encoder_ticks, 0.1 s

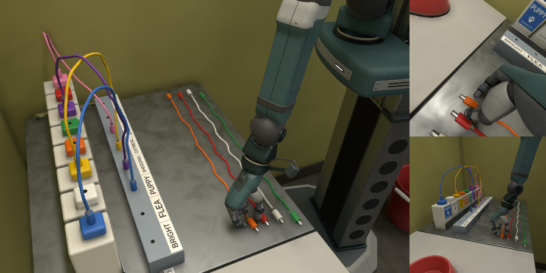R joints -40 58 107 -8 28, 431 347 19, -31 11 -94, 92 28 -27, 14, tips 15 26 124, 15 67 125, 6 44 74. Torso joints 742. Base. Camera 636 862 726, -13 -76 -64, -99 16 1
1596,2704,3267,1956,2366,14,15,26,124,15,67,125,6,44,74,742,0,0,2048

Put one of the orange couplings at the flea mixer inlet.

1595,2705,3266,1956,2368,11,15,30,124,15,63,126,6,44,74,742,0,0,2048
